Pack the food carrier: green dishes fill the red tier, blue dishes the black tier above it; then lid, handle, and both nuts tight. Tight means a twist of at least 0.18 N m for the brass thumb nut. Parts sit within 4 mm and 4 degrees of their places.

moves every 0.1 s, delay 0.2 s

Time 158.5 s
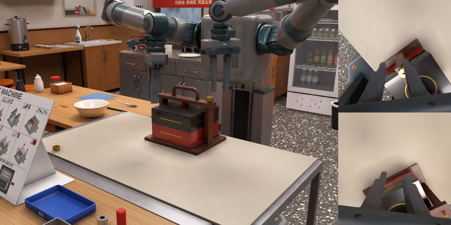C517 R478584560494600498473500596036e443507636 L540572559500600499412500453036e617482532

R427529496499493503500 L491507509
R428529497499494504500
R427529497498494504500 L500500502500499500500
R427529497498494504500
R426530497498493503500
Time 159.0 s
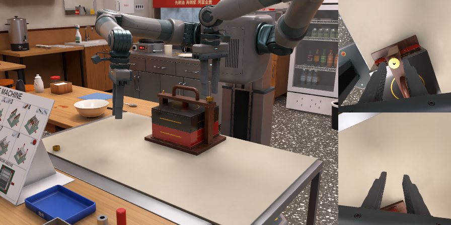C517 R446597558490599496464500593036e435518643 L535576563500600500419500441036e610481533

R427530496498493503500
R427529496498494503500
R429528496498494503500
R435526496498494503500
R444522497498495503500
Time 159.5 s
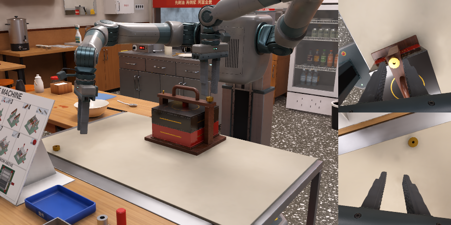C517 R417609557488599494456500590036e433527646 L535576563500600500419500441036e610481533

R458516498498496503500
R472510498
R486504498
hold
hold
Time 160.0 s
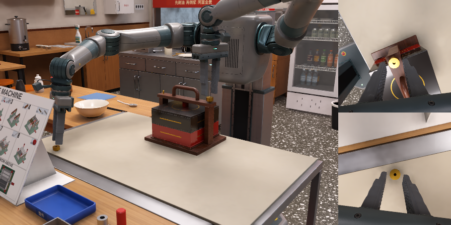C517 R396618556486599492450500586036e435537641 L535576563500600500419500441036e610481533

hold
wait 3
L501499500
R502499501
hold
hold
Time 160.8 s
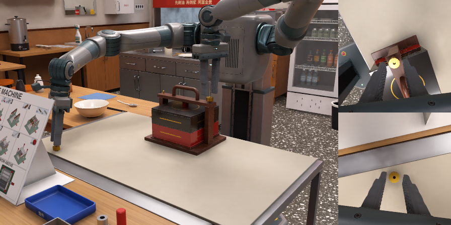C517 R396618556485598491450500587036e435537641 L535576562500600500419500441036e610481533

hold
R501503501500499500500
R501508501
R501514501
R501516501
R501513502
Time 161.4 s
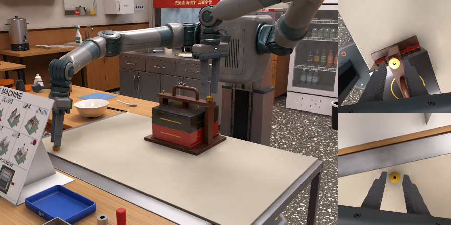C517 R396620556485598491449500586036e436539641 L535576562500600500419500441036e610481533

hold
hold
hold
R501499501500500500464
hold
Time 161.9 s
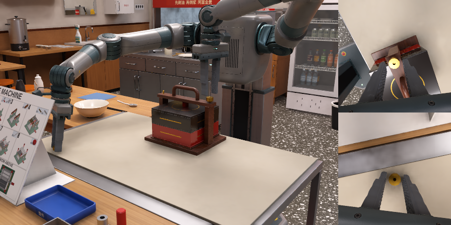C517 R396624556485598491449500586036e436541640 L535576562500600500419500441036e610481533

hold
R501498501
R501490501
R503480502
R505467503500498501500
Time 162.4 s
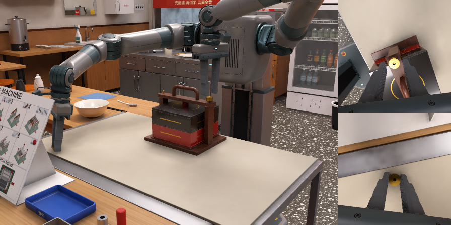C517 R396624556485599491449500586024e436541640 L535576562500600500419500441036e610481533

R508461505
R507469505500498500500
hold
hold
hold
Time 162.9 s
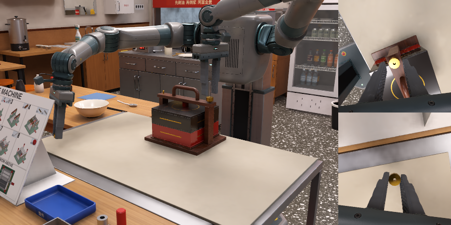C517 R398612557485598491447500585025e433533644 L535576563500600500419500441036e610481533

hold
R510492505500497500500
R521484509500493500500e492487515
R536473516500488500500e486477526
R547465521500484500500e485472529
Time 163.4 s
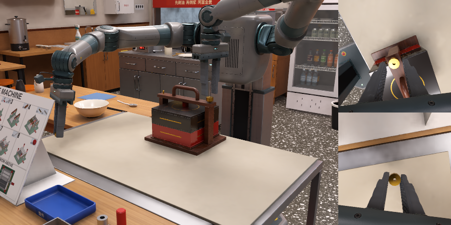C517 R400610558485598490445500583025e432531646 L535576562500600500419500441036e610481533

R556459526500481499500e486469531
R561456528501480499500e489470530
R564454529501479499500
R565454529501478499500
R565454529501478499500
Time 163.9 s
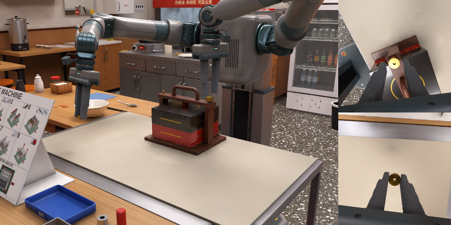C517 R423593567487598486424500565025e426517661 L535576563500600500419500441036e610481533

R565454528501478499500
R565454528501479499500
R565454529501479499500e504473509
R565454529501479499500e506472506
R565454529501478499500e509470503
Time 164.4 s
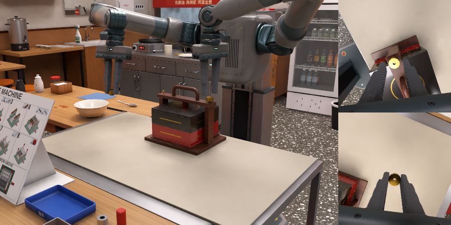C517 R448576578492598483409500541025e425508668 L535576562500600500419500441036e610481533

R565455529501478499500
R564458528501478499500
R562471528501479500500
R559489526501480500500
R549512522501484499500e505500487
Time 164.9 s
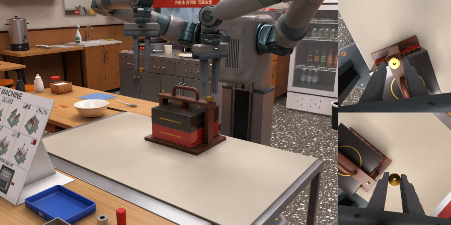C517 R476558589498598482401499510025e428496671 L535576562500600500419500441036e610481533

R537528517501488499500
R522532510501492499500
R512527506
R504515502
hold
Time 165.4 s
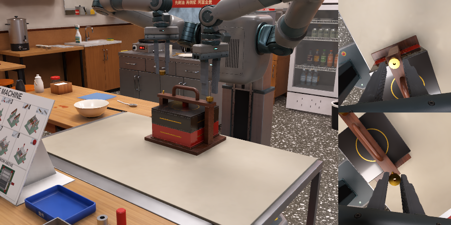C517 R493565596501599483400499490025e430495666 L535576562500600500419500441036e610481533

R501501501
hold
hold
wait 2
R500499501
hold
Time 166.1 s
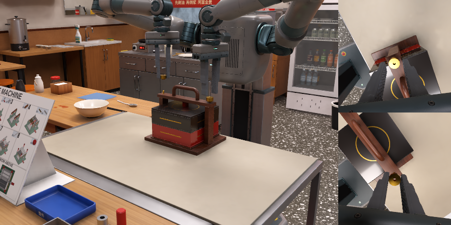C517 R493568597502599483401500490025e430498665 L535576562500600500419500441036e610481533

hold
R500510501499500500500 L501504501
R501521501 L502509501500501500500
R501528501 L502515501
R501527501e497515495 L501517501
R500519501 L501513501
R501512502
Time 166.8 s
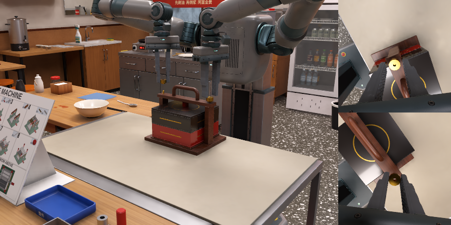C517 R493574597502598483401500490025e428502664 L535579562500600500419500442036e609484532

R501508502
R501507502
R500508501
R500507501
R500504502
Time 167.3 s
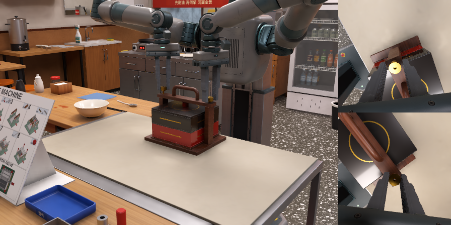C517 R493580597502598482401500490025e428505663 L536582562500600500419500442036e609485532

hold
hold
R500500502500501500515
R500499502500501500511
hold
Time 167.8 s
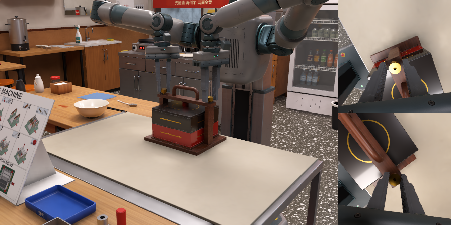C517 R493581597502598482401500490035e428506663 L535582562500600500419500442036e609485532

hold
R501494501
R501488501501499500500
R500476501501498500500
R500467501501495501500
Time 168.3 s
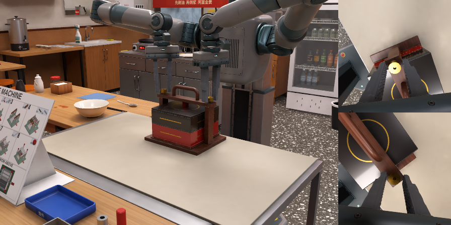C517 R493580597502598483400500490036e428505663 L535582562500600500419500442036e609485532

R501463501503488501500e506480502
R502466501506481502500
R501480500509474503500
R501496500510470503500
R500513500509472503500
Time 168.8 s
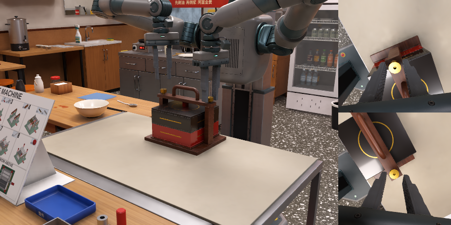C517 R493567597503599489404499471036e430498663 L535582563500600500419500442036e609484532

R500524501506478503500 L500499501
R500524501504485503500
R500519502502491502500
R500510501e501505495
R501504501500498501500
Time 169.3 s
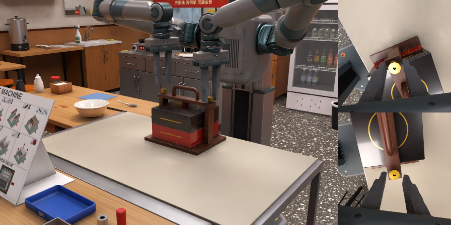C517 R493574597501600500418500442036e432504655 L535582562500600500419500442036e609484532

R501500501
hold
hold
R500504501
R501509501
R501514501
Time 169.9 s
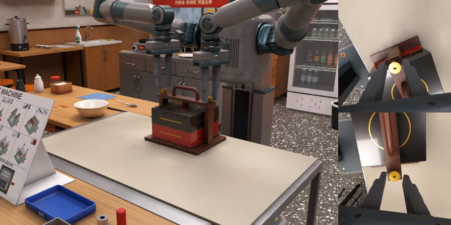C517 R493576597500600500419500441036e432504655 L535582562500600500419500442036e609484532

R501516501
R500512501
hold
hold
hold
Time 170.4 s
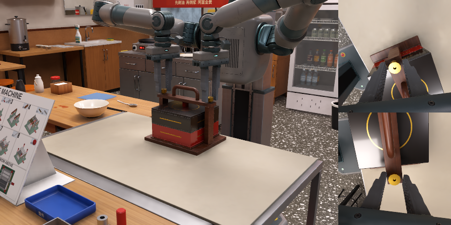C517 R493581597500600500419500441036e431507654 L535582562500600500419500442036e609484532

R501499501500500500464 L500500501500501500464
L500500501500502500500
L500500502500504500500
L500500502500508500500
R500500501500501500500 L500500502500527500500
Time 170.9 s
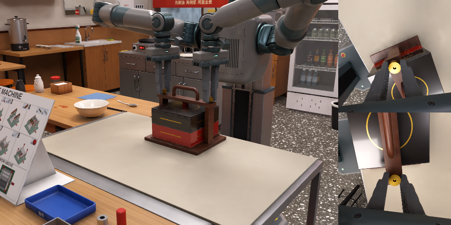C517 R493582597500600500419500441025e431508654 L535582562500600500418500443025e609485532

R501501501500502500500 L500500502500548500500
R501501501500504500500 L500500502500564500500e500517492
R501501501500508500500 L500500502500570500500
R501501501500527500500e501495500 L500500502500571500500e500516493
R501501501500548500500 L500500502500571500500
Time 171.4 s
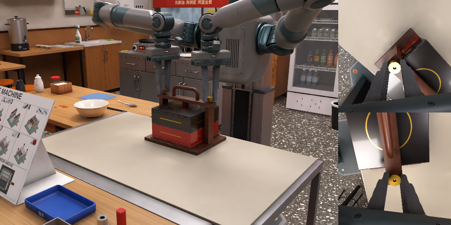C517 R493582597500600500418500443025e431507654 L535582562500600500400500497025e609489529

R501501501500564500500e503487501 L500500502500571500500
R501501501500570500500 L500500502500572500500
R501501501500571500500e504486501 L500500502500572500500e501516494
R501501501500571500500 L500500502500572500500
R501500501500571500500e505485501 L500500502500572500500e500515495
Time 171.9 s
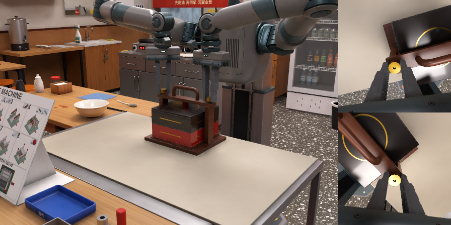C517 R493582597500600500401500517025e433502655 L535582562500600500448500586025e610496526

R501500501500572500500 L500500502500572500500
R501500501500572500500e506483501 L500500502500572500500e499514495
R500500501500571500500 L500500502500571500500
R501500501500571500500e507483501 L500500502500571500500
R501500501500571500500 L500500502500572500500e499514496
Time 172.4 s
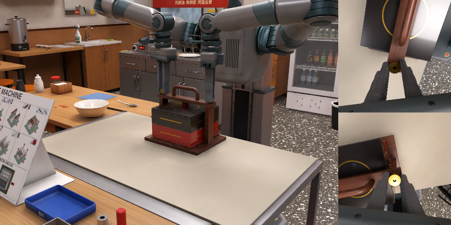C517 R493582597500600500458500591025e435496655 L535582562500600500541500591025e610501525

R501500501500571500500 L500500501500572500500
R501500501500571500500e510481500 L500500501500572500500
R501500501500571500500 L500500501500571500500
R501500501500571500500e512479500 L500500501500571500500e498511497
R501500501500571500500 L500500501500572500500
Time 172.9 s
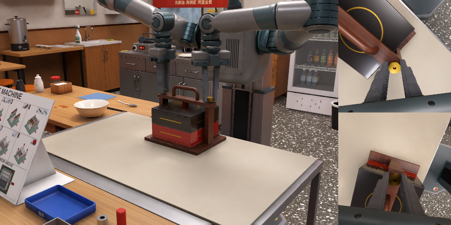C517 R493582597500600500567500574025e439486656 L535582562500600500600500498025e610508523

R501500501500571500500e514479499 L500500502499572500500
R501500501500571500500 L500500502499571500500
R501500501500571500500e518477498 L500500501500571500500e498511498
R501500501500571500500 L500500502500571500500
R501500501500571500500e522475497 L500500502500568500500
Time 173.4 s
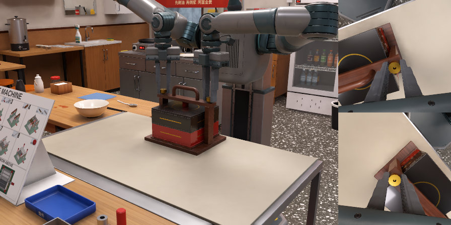C517 R493582597500600500597500477025e446476656 L535582562500600500546500411025e609513522

R501500501500571500500 L500500501500548500500
R501500501500571500500 L500500502500525500500
R501500500500571500500e529474495
R501500500500567500500
R501500500500547500500
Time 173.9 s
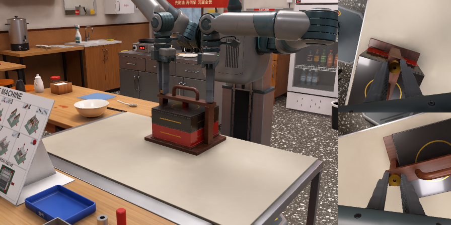C517 R493582597500600500527500404025e456465655 L535582562500600500475500403025e609515521

R501500500500524500500
hold
hold
hold
R501499500500499500514 L500499502500500500514
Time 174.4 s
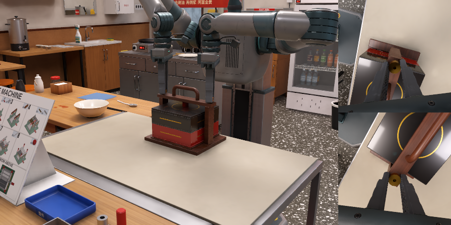C517 R493582597500600500475500403025e462460655 L535582562500600500474500403025e609515521

R501499500500497500508 L500499502500500500508
R500499501500496500500
R500499502500491500500e486512500
R500499502500472500500e473523502 L500499501500498500500
R500500502500451500500 L500499501500497500500
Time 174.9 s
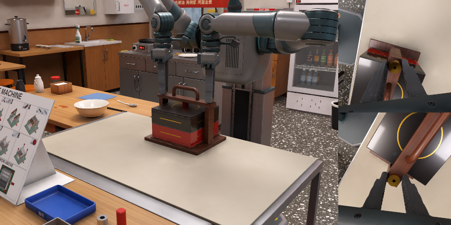C517 R493582596500600500477500403033e462460654 L535582563500600500474500403033e609515521

R499500501499436500500 L500499501500496500500
R500500501499430500500 L500499501500492500500
R500499501499429500500 L501499501500473500500e500495501
R501499501500428500500 L501499501500451500500
R500499501500428500500e481526499 L500499501500436500500
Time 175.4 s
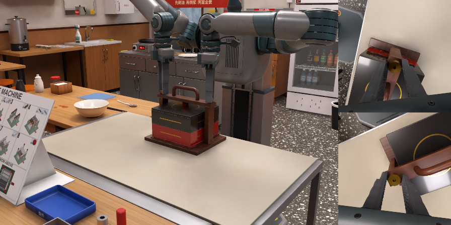C517 R493582597500600500553500416033e448473656 L535582563500600500481500402033e609515521

R500500501500428500500 L500500501500430500500e500490502
R500500501500429500500 L500499501500429500500
R501500501500429499500 L501499501500428500500
R501499501500429499500e486524499 L500499502500428500500e500490503
R500499501499428499500 L500499501500428500500
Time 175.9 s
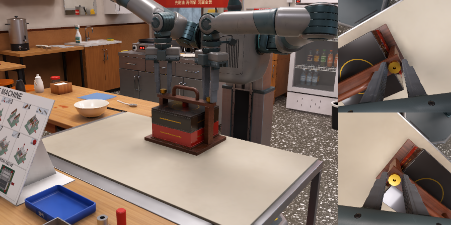C517 R493582597500600500600500497033e442482656 L535582562500600500561500421033e610511522

R500499501499428500500 L500499502500428500500e500488503
R500500502499428500500e491521498 L501499501500428500500
R500500501500428500500 L501499501500428500500
R501500501500428500500 L500499501500428501500e500489503
R501499501500428500500 L500499501500429501500
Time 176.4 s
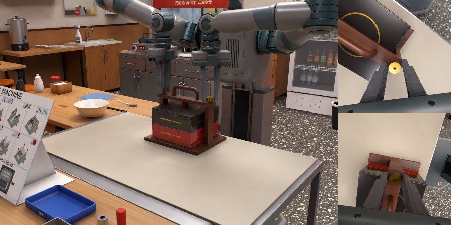C517 R493582597500600500550500586033e437492656 L535582563500600500599500517033e610506523

R500499501499429500500e494518498 L500499501500429500500e499487504
R500499502500429500500 L500499501500428500500
R500499502500428500500e495516498 L500499502500428500500
R501500501500428500500 L501499502500428500500
R501500501499428500500e496516497 L501499501500428500500e499486505
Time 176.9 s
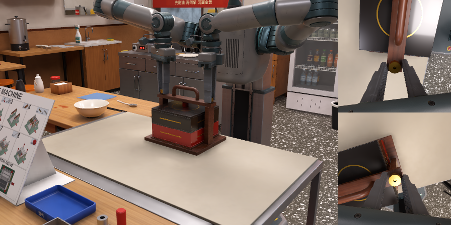C517 R493582597500600500448500585033e433499655 L535582562500600500532500595033e610500525

R501500501499428500500 L501499501500428501500
R500499501500432500500 L500499501500428501500
R500499501500452500500 L500499501500429500500e498485506
L500499501500429500500
L500499501500428500500
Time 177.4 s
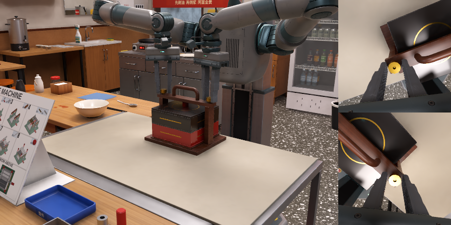C517 R493582597500600500400500495033e431506654 L535582563499600500431500572033e610495527

L501499502500432500500e497485507
L501499501500452500500
L501499501500475500500
hold
hold
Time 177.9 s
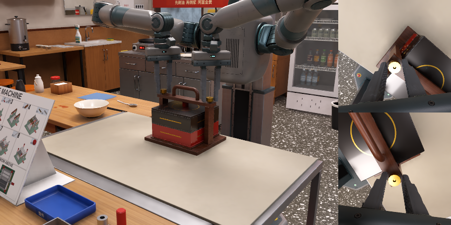C517 R493582597500600500404500474033e431508654 L535582563500600500403500478033e609487530

hold
R501499501500500500467 L500499501500502500467
L500499501500503500500
L500499501500504500500
L500499501500508500500
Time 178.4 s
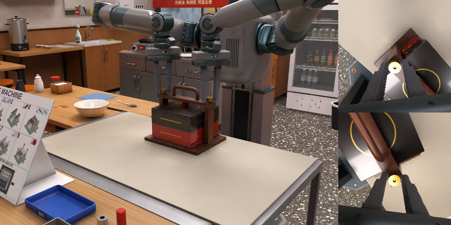C517 R493582597500600500404500474024e431508654 L535582563500600500403500475025e609487530

R500500501500501500500 L500500501500527500500
R501500501500502500500 L500500501500549500500
R501500501500503500500 L500500501500565500500e499516493
R501500501500508500500e501496500 L500500501499570500500
R501500501500528501500 L500500501499572500500
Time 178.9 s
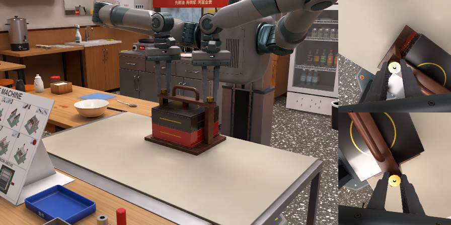C517 R493582597500600500403500475025e431508654 L535582563500600500400500503025e609490529

R501500501500549501500 L500500501500572500500
R501500501500565500500e504488501 L500500501500572500500e499517494
R501500501500570500500 L500500501500572500500
R501500501500572500500e505485501 L500500501500572500500
R501500501500572500500 L499500501500573500500
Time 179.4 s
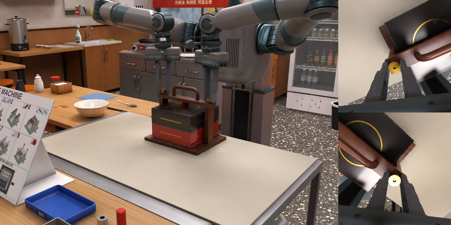C517 R493582597500600500406500533025e432503654 L535582562500600500464500593025e610497526

R501500501500572500500e505484501 L499500501500573500500e498514495
R501500501500572500500 L499500501500573500500
R501500501500572500500e507483500 L499500501500572500500
R501500501500572500500 L500500502500572500500
R501500501500572500500e509482500 L500500502500572500500e498512497
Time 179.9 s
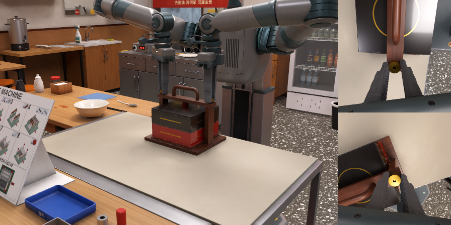C517 R493582597500600500485500599025e435496655 L535582562500600500566500575025e610504524

R501500501500572500500 L500500502500572500500
R501500501500573500500 L500500502500572500500
R501500500500573500500e511481499 L500500502500572500500e498513497
R501500500500572500500 L500500502500573500500
R501500500500572500500e514478499 L500500502500573500500e498511498
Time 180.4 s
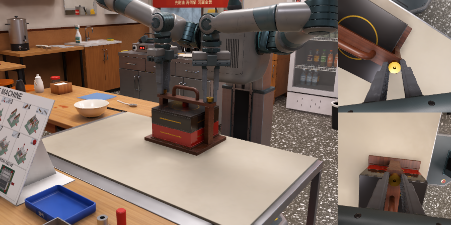C517 R493582597500600500573500568025e438489656 L535582562500600500599500487025e610508523

R501500500500572500500 L500500502500573500500
R501500500500572500500 L500500502500572500500e497511498
R501500500500573500500 L500500502500572500500
R501500500500572500500e519476497 L501500501500568500500
R501500500500572500500 L501500501500548500500
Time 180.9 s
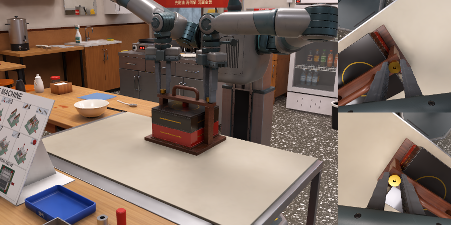C517 R493582597500600500594500467025e443480656 L535582562500600500535500406025e609513522

R500500500500572500500 L501500501500525500500
R500500500500573500500e526474496
R500500500500569500500
R500500500500548500500
R500500500500525500500
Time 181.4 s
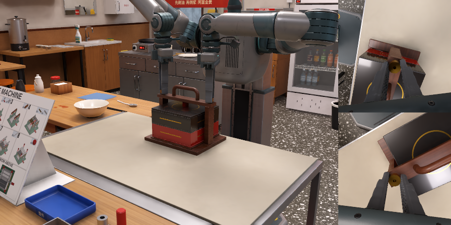C517 R494582597500600500504500400025e455466655 L535582562500600500472500404025e609516521

hold
hold
hold
R500500501500498500515 L501500501499500500514
R500500501500497500508 L501500501500500500508
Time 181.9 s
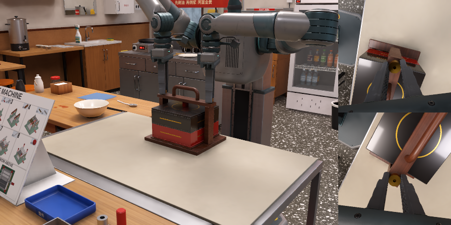C517 R493582597500600500472500404025e458464655 L535582562500600500472500404025e609516521

R500500501500496500500
R500499501500491500500 L500499501500500500500
R501498502500472501500 L500498502500499500500
R501499502500451501500 L500498502499498500500
R500499501500436500500 L499499502500496500500
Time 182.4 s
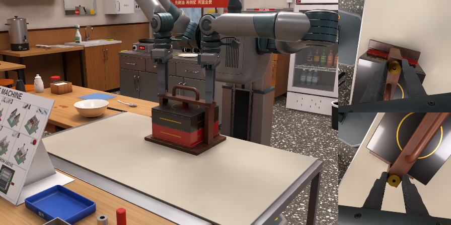C517 R493582596500600500476500403033e457464655 L535582562500600500472500404033e609516521

R500500501500430500500e474530500 L499499501500492500500
R499500501500429500500 L500499501500473500500e500495501
R500500501500428500500 L501499501500451500500
R501499502500428500500e481526500 L501499501500436500500e500489502
R501499501500428499500 L500500501500430500500
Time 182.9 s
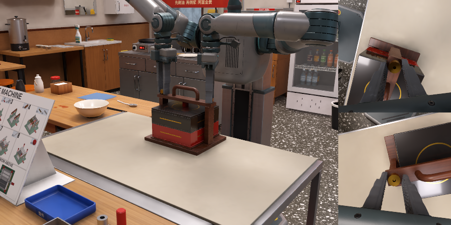C517 R493582597500600500568500427033e446476655 L535582562500600500491500400033e609514521

R500499501500429499500e485524500 L500499501500428500500
R500500501500429500500 L500499501500428500500
R500500501499429500500 L500499501500428500500e500490502
R501499501499428500500 L501499501500428500500
R500499501500428499500e489522499 L501499502500428500500e500487503
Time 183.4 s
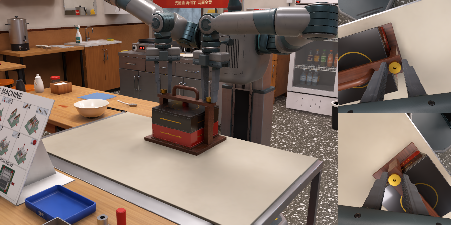C517 R493582597500600500597500525033e439487655 L535582562500600500582500443033e609510522

R500500502500428500500 L500499502500428500500
R500500501500428500500 L500499501500429501500
R501500501500428500500e492519498 L500499501500429501500e500489503
R501499501500428500500 L500499501500428501500
R501499501500428500500 L501499501500428500500e499486504
